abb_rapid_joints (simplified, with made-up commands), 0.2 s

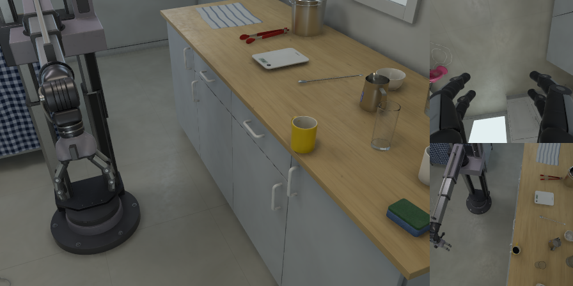R joints -2 159 214 1 -80 -79, 946 36 117, 18 2 -98, 15 99 4, 105, tips 18 -62 147, 18 58 148, -18 58 148, -18 -58 148. Torso joints 889. Camera 1824 69 792, -78 28 -56, 36 93 -4
MoveAbsJ [-2.1,158.8,213.9,0.6,-79.7,-79.3], v10, fine, tool0;
g_MoveTo 104.6;
Set_thumb [18.4,-62.3,147.2];
Set_index [18.4,58.3,148.0];
Set_middle [-18.4,58.3,148.0];
Set_ring [-18.4,-58.3,148.1];
Set_torso [889.0];

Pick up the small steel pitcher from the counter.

MoveAbsJ [-5.7,140.3,194.4,1.0,-72.8,-70.1], v400, fine, tool0;
g_MoveTo 90.3;
Set_thumb [18.4,-52.3,149.2];
Set_index [18.4,44.3,149.0];
Set_middle [-18.4,44.3,149.0];
Set_ring [-18.4,-44.3,149.1];
